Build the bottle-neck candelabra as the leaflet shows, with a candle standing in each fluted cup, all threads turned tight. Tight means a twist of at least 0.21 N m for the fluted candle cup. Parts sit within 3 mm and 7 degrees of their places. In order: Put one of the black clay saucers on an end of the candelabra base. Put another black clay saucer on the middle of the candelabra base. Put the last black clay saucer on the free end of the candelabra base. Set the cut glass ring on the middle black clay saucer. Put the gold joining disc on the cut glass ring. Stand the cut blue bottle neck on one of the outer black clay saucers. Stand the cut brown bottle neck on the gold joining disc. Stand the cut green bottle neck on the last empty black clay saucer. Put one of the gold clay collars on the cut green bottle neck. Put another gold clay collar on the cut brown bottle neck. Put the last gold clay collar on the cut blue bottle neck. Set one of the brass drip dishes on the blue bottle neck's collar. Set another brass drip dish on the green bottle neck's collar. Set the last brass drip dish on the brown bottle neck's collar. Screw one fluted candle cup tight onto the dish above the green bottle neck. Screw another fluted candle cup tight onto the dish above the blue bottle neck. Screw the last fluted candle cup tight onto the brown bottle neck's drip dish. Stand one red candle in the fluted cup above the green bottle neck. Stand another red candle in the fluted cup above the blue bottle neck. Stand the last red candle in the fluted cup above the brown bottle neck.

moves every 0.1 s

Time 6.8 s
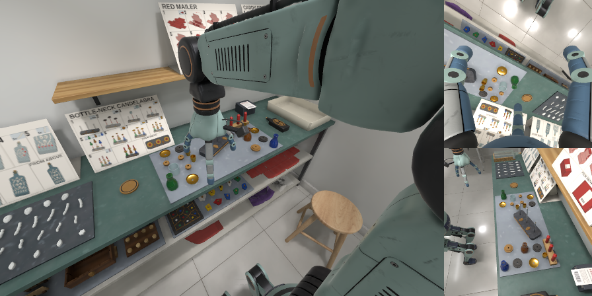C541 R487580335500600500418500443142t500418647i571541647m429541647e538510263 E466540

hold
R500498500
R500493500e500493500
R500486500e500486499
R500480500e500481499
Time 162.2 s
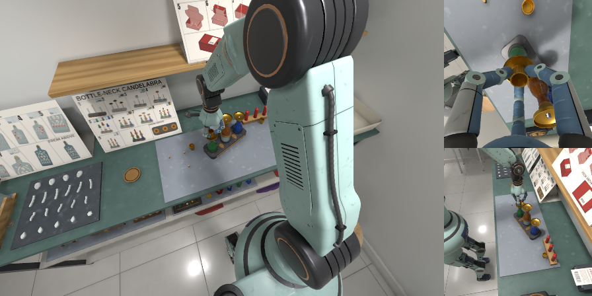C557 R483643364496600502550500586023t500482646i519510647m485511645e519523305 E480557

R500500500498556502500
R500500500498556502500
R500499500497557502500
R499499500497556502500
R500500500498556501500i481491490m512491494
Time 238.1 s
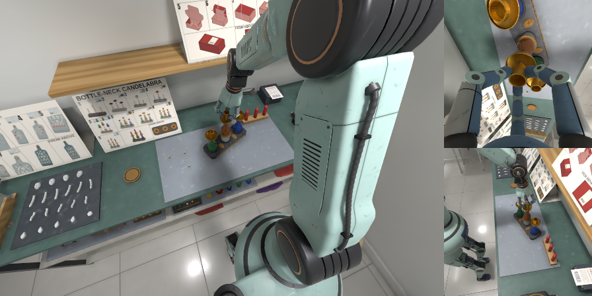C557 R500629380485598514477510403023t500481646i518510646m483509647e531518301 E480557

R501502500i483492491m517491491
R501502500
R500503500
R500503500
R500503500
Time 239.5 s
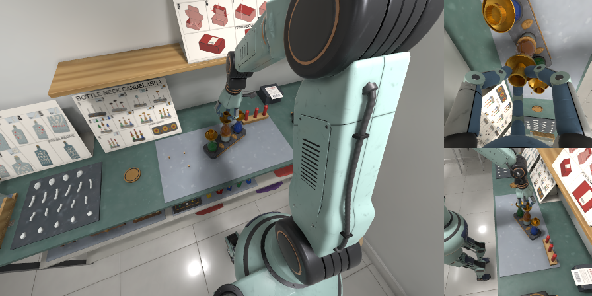C557 R500630380488598516461510408023t500481646i517510646m483510647e530518302 E480557

R499500499500551500500
R499500499500554500500
R499499499499556501500
R499500500499557501500
R499500500500558500500
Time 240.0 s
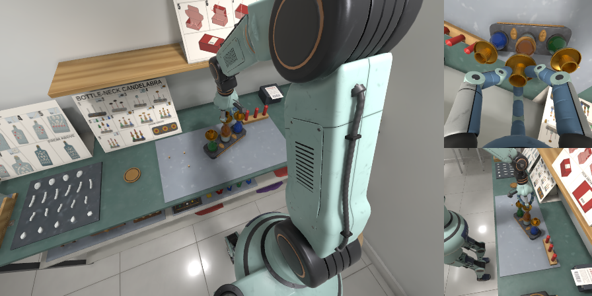C557 R500631380507598519401510486023t500481646i518510646m483510647e526519302 E480557

R499499500500558499500
R499499501499558500500
R499500502499557500500i484491492m517489491
R499500502500558500500
R500499502500558500500
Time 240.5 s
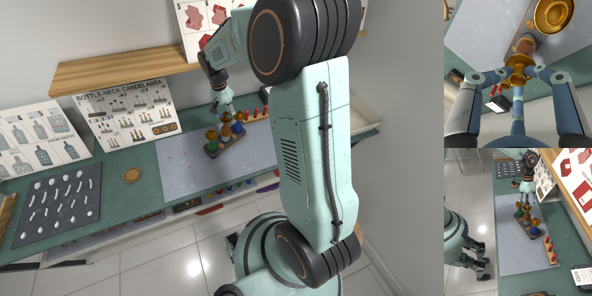C557 R500631380520598502442510581023t500481646i518510646m484510647e521525309 E480557

R500499502500558500500
R500499502500558500500i482492491
R501499502499557500500
R501499502499557500500
R501499501500557500500
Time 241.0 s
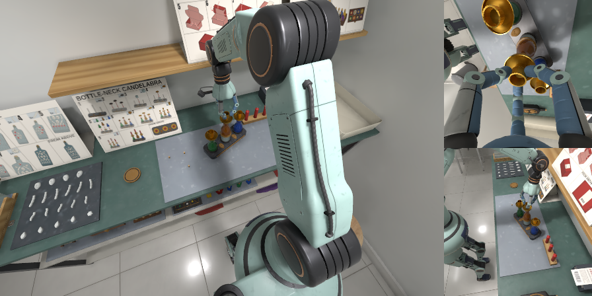C557 R500631380511598483545511588023t500480646i518510646m483509647e522531317 E480557

R502499501500557500500
R502499501499557500500i483493492m516490491
R502499500499558500500
R502499500500558500500
R501499499500558500500
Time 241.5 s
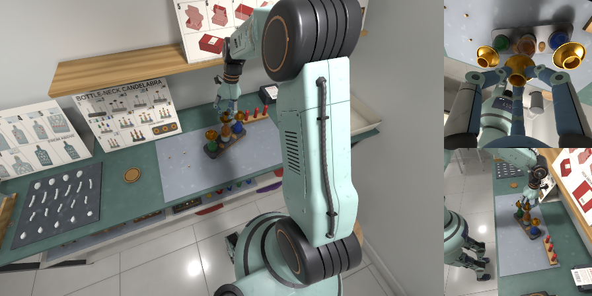C557 R500631380490598482599511501023t500481646i517510646m483509647e527529317 E480557

R501499499500557500500
R501499499500558500500
R501499498500557500500
R501499498499557500500
R500500498499547500500t500507497i491495496m510494495
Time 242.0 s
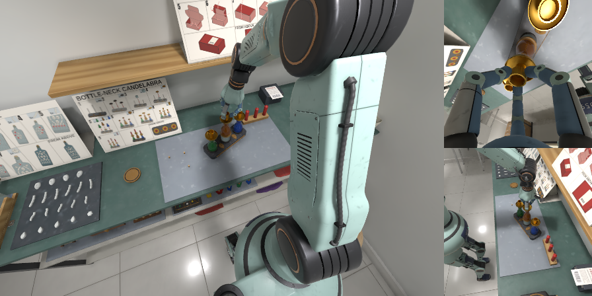C557 R500631380479598500548510413023t500481646i517510646m483509647e531522309 E480557

R500499499500524500500t500501500i499500500m501500500
R499499499499506495500t500498500i501501500m498501500
R498500500497500487500t500496500i503503500m496502500
R499500501498499488500
R500500501499499494500i503502500
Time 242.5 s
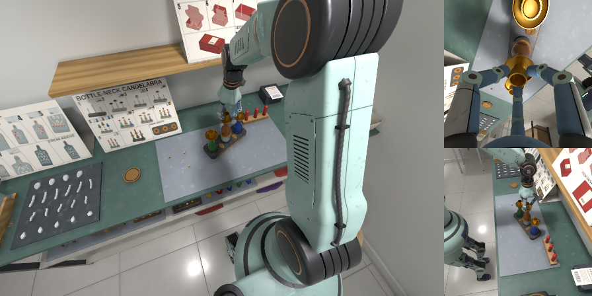C557 R500631380493600501539503408032t500476647i520513646m479511647e529522308 E480557

Rt500499500i501500500m498502500
Rt500499500i501500500
hold
R500500500501498500500t500505500i497498500m506497499
R500500500501493500500
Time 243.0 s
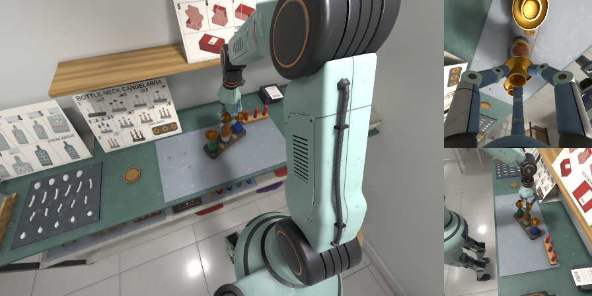C557 R500631380494600501541503409030t500478647i520512646m480511647e528522308 E480557

R500500500500492500500t500498500i501500500m499500499
R500500500500496500500m497502500
R500500500501488500500t500495499m496503499
R500500500503465500500t500499500m498501500
R500500500504448500500
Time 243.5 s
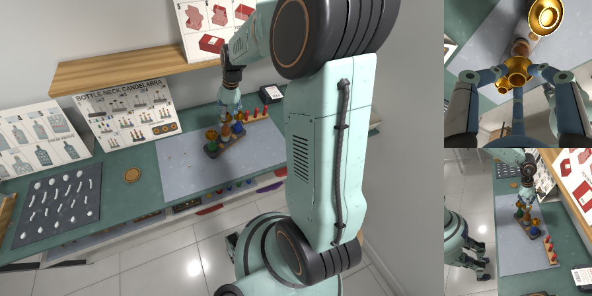C557 R500631380494600501574505433035t500474646i522513646m478513646e528522308 E480557

R500500500504442500500
R501500500504441499500
R501500500504441499500
R500500500504441500500m501500500
R500500500504441500500
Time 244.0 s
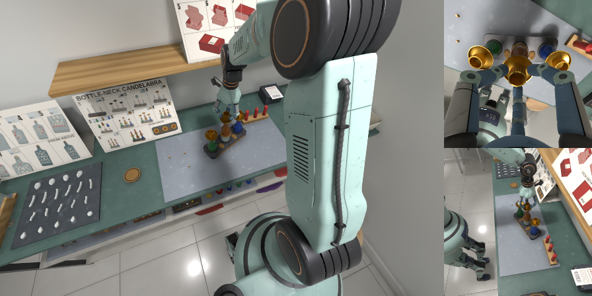C557 R500631380493600501593506537035t500475647i522513646m478513646e528522308 E480557

R500500500504441499500
R500500500504440499500
R500500500503441500500
R500500500503442500500
R500500500504441500500
